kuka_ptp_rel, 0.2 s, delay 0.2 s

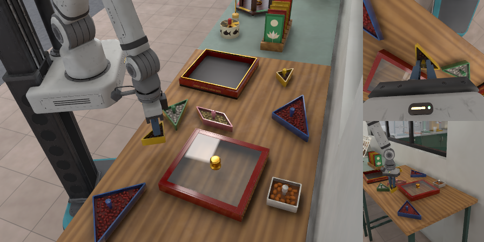R joints 49 26 132 0 21 -61, 313 -287 95, 0 -1 -100, -22 98 -1, 14. Torso joints 537. Camera 442 -987 741, -5 75 -66, 100 -1 -9

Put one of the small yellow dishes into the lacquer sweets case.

PTP_REL {A1 -8.35, A2 -0.43, A3 0.77, A4 0.69, A5 -0.23, A6 -6.92}
GRIP(0.6)
